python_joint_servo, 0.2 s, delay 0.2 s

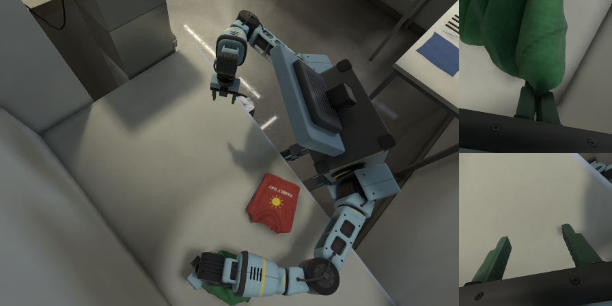R joints 137 60 -82 122 107 -104 -1, 419 -274 220, 0 0 -100, -90 44 0, 71. L joints 131 42 -95 68 88 -82 -33, 679 351 144, 21 3 -98, 83 52 20, 5. Torso joints 314. Base. Camera 639 322 1117, -18 -36 -92, -96 27 8
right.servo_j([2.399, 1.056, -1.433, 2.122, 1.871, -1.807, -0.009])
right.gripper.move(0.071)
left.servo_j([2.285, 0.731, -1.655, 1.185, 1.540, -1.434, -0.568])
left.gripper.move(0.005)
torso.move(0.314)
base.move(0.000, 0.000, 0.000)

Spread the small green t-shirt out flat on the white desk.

left.servo_j([2.401, 0.810, -1.643, 1.457, 1.413, -1.390, -0.446])
left.gripper.move(0.000)
